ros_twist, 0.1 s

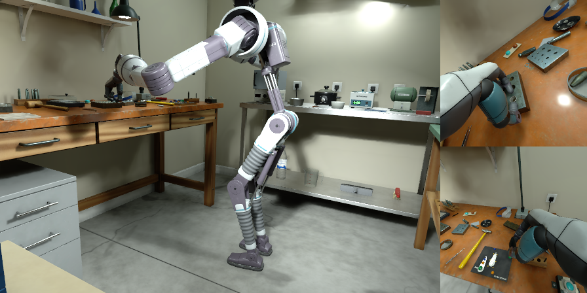R 636 -332 1177, 5 52 -85, 99 -11 0, 3, tips 21 44 153, 23 79 154, 9 56 79. L 787 318 930, 4 -1 -100, -100 8 -5, 14, tips 24 -33 133, 26 -81 136, 9 -54 92. Base. Camera -545 1629 1069, 43 -88 -21, -90 -44 4

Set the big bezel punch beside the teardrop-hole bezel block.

right_twist: {linear: {x: 0.000, y: 0.000, z: 0.000}, angular: {x: 0.00, y: 0.00, z: 0.00}}
right_gripper: {position: 0.000}
right_thumb: {thumb_x: 0.000, thumb_y: 0.000, thumb_z: 0.000}
right_index: {index_x: 0.000, index_y: 0.000, index_z: 0.000}
right_middle: {middle_x: 0.000, middle_y: 0.000, middle_z: 0.000}
left_twist: {linear: {x: 0.000, y: 0.000, z: 0.041}, angular: {x: 0.00, y: 0.00, z: 0.00}}
left_gripper: {position: 0.013}
left_thumb: {thumb_x: 0.000, thumb_y: 0.000, thumb_z: 0.000}
left_index: {index_x: 0.000, index_y: 0.000, index_z: 0.000}
left_middle: {middle_x: 0.000, middle_y: 0.000, middle_z: 0.000}
cmd_vel: {linear: {x: 0.000, y: 0.000}, angular: {z: 0.00}}
